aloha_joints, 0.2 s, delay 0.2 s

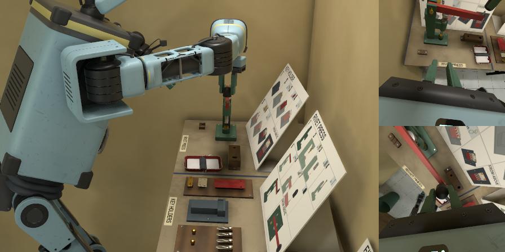R joints 117 -2 -90 58 -87 92 -160, 567 42 228, 1 1 -100, 63 -77 0, 30. L joints 78 82 -64 133 -111 44 -162, 456 277 198, 55 -42 -72, -60 -80 0, 23. Torso joints 442. Base. Camera -321 -1544 781, 40 85 -35, 91 -42 1
[1.357, 1.435, -1.109, 2.314, -1.938, 0.774, -2.830, 0.21, 2.037, -0.034, -1.564, 1.005, -1.517, 1.597, -2.789, 0.27, 0.442, 0.000, 0.000, 0.000]

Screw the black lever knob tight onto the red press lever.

[1.356, 1.435, -1.109, 2.314, -1.938, 0.773, -2.830, 0.21, 2.033, -0.032, -1.566, 1.009, -1.521, 1.592, -2.788, 0.00, 0.442, 0.000, 0.000, 0.000]
